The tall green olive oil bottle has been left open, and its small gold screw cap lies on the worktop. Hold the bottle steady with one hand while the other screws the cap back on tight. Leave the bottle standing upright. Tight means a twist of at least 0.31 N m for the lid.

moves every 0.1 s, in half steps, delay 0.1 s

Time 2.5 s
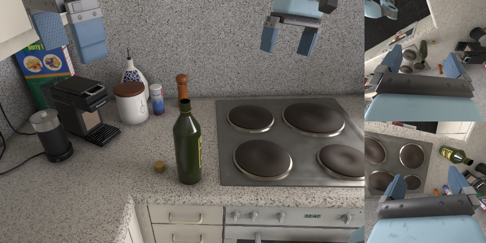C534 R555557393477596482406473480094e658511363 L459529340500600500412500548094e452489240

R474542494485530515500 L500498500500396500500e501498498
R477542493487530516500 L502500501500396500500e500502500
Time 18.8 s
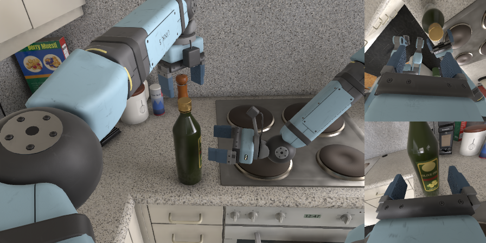C534 R514615391403500524524500597094e628544392 L497569386500600500578500563080e467538292

hold
hold
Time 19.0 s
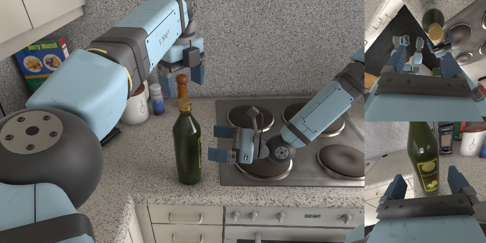C534 R514615391403500524524500597094e628544392 L497569386500600500578500563080e467538292

hold
hold
hold
hold
hold
hold
hold
hold
L500500500
done
